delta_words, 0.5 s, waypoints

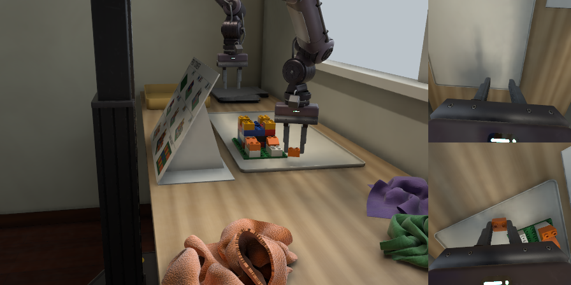R 218 343 1080, 0 100 0, -98 0 20, 30. L 68 258 1598, 1 100 0, -99 1 -14, 40. Base. Camera 394, 0 29 96, 100 -1 0

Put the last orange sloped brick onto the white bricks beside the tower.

R left 37 up 30 away 57 ccw 17 close 30 L away 1 tipaway 0
